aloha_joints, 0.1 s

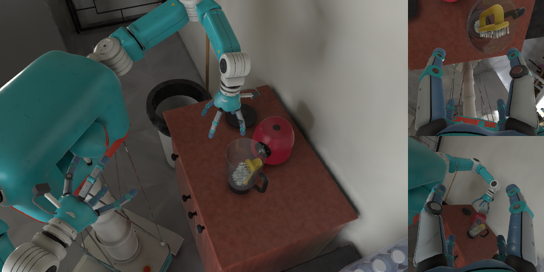R joints 37 27 8 138 104 -75 99, 292 -102 506, -1 100 -7, 97 0 -25, 126, tips 0 -73 123, 72 0 123, 0 72 123, -72 0 123. L joints 97 80 -90 110 -64 75 38, 415 293 325, -3 -19 -98, 99 -13 -1, 126, tips 0 73 123, 73 0 123, 0 -72 123, -73 0 123. Torso joints 622. Camera 637 -320 1113, -26 54 -80, 90 43 0
[1.692, 1.405, -1.579, 1.929, -1.120, 1.307, 0.661, 1.00, 0.000, 0.073, 0.123, 0.073, 0.000, 0.123, 0.000, -0.072, 0.123, -0.073, 0.000, 0.123, 0.638, 0.464, 0.135, 2.403, 1.816, -1.312, 1.724, 1.00, 0.000, -0.073, 0.123, 0.072, 0.000, 0.123, 0.000, 0.072, 0.123, -0.072, 0.000, 0.123, 0.622]

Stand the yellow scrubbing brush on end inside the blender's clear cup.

done
